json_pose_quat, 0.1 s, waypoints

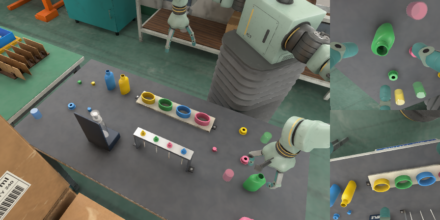R 416 -174 259, 0 0 -100, 0 100 0, 142, tips 0 -82 147, 71 41 147, -71 41 147. L 384 498 162, 0 0 -100, 59 -81 0, 82, tips 0 49 147, 43 -24 146, -43 -24 146. Base. Camera 828 626 861, -25 -57 -79, -92 39 1
{"right": {"position": [0.416, -0.174, 0.259], "rotation": [0.001, 0.000, -1.000, 0.000], "gripper": 0.142, "thumb": [0.000, -0.082, 0.147], "index": [0.071, 0.041, 0.147], "middle": [-0.071, 0.041, 0.147]}, "left": {"position": [0.384, 0.498, 0.162], "rotation": [0.000, 0.951, 0.308, -0.001], "gripper": 0.082, "thumb": [0.000, 0.049, 0.147], "index": [0.043, -0.024, 0.146], "middle": [-0.043, -0.024, 0.146]}, "base": [0.000, 0.000, 0.000]}

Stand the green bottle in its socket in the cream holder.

{"right": {"position": [0.416, -0.175, 0.259]}, "left": {"position": [0.384, 0.499, 0.162], "gripper": 0.083, "thumb": [0.000, 0.049, 0.146]}, "base": [0.000, 0.000, -0.001]}
